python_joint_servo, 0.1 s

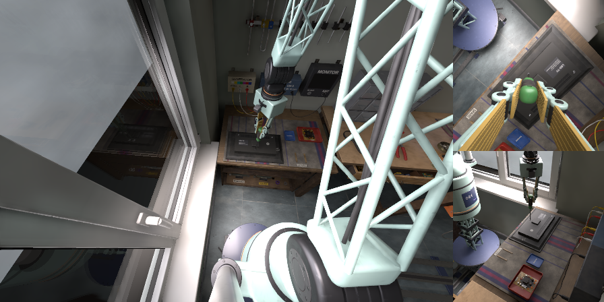R joints -8 33 129 0 18 -117, 600 81 244, 0 0 -100, 82 58 0, 31. Torso joints 211. Camera 49 217 882, 54 5 -84, 9 -100 0
arm.servo_j([-0.140, 0.573, 2.256, 0.005, 0.315, -2.048])
arm.gripper.move(0.031)
torso.move(0.211)

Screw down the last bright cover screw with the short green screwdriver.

arm.servo_j([-0.140, 0.577, 2.259, 0.007, 0.307, -1.685])
arm.gripper.move(0.000)
